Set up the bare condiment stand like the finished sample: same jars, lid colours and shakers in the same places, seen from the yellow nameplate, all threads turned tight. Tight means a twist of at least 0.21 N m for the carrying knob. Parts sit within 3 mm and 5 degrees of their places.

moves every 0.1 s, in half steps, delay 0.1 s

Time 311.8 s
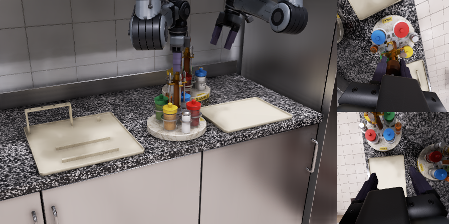C523 R553597643468593481448500585080e598555572 L510610606500600500485500401031e489557520

L503500503498554500500
L503500503500556498500
L503500503500556498500
L502500502500556500500
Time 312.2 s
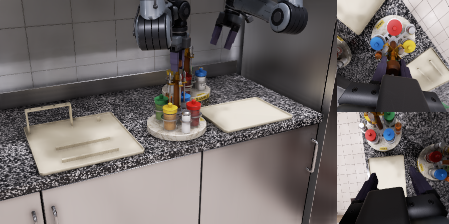C523 R553597643468593481448500585080e598555572 L510610606500600500447500415031e493557521

L502500502500556500500
L502500502500556500500
L500500500500494500500
hold
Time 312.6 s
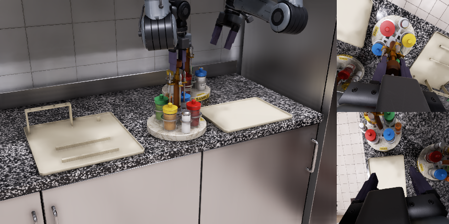C523 R553596643468593481448500585080e598555572 L510610606500600500419500441031e496557522

hold
hold
hold
L500500500500510500500
L500500500500522500500
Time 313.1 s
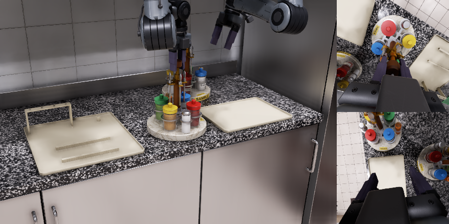C523 R553596643468593481448500585080e598555572 L510610606500600500426500432031e496557521

L500500500500530500500
L500500500500530500500
L500500500500526500500
L500500500500520500500
